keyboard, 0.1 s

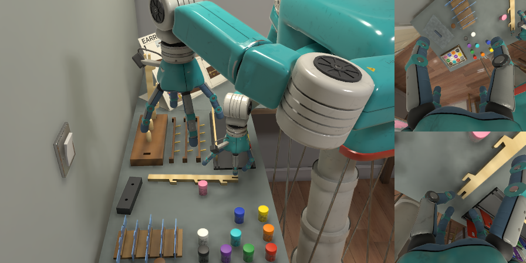R 95 753 973, -1 100 -2, 10 2 100, 43, tips 0 -22 123, 95 0 109, 0 35 123, -26 0 123. L -39 384 645, 0 100 0, -28 0 96, 126, tips 0 73 123, 73 0 123, 0 -73 123, -73 0 123. Base. Camera 812, -2 54 84, 100 3 0

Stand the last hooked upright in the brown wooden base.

R> x1
